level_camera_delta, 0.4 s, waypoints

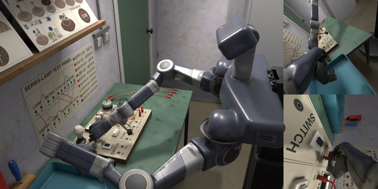R -293 814 997, -58 69 43, -60 0 -80, 0, tips 18 36 106, 19 56 109, 7 45 63, -10 43 56, -22 41 51. L -243 712 685, 0 100 0, -39 0 -92, 15, tips 17 -26 106, 18 -67 108, 7 -44 74, -10 -40 66, -21 -39 60. Base. Camera 874, -2 50 87, 100 5 0

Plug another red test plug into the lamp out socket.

R503505500500500499501t502520488i504480486m500499501r500500500l500500500 L500500500500501501501t499500500i499499500m500500499r500500499l500500500 B500500500
